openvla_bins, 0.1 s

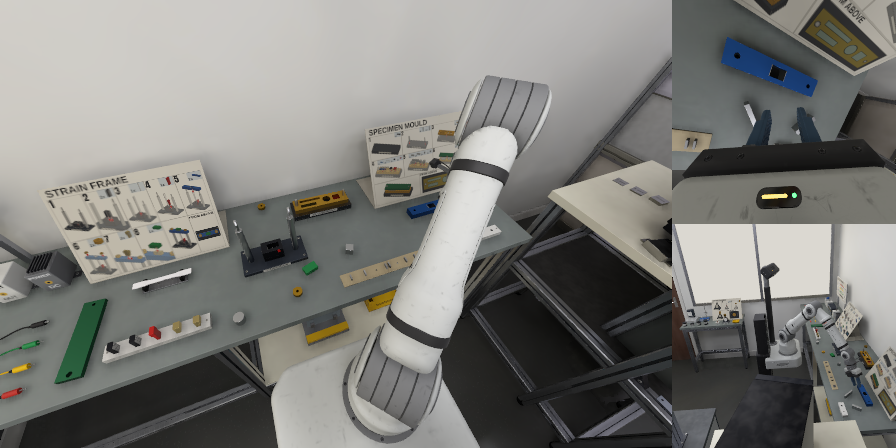R 396 -86 914, 18 36 91, 63 -75 17, 36. Base. Camera 734, 0 -67 -75

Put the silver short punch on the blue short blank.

141 127 129 136 138 161 84 128 128 128
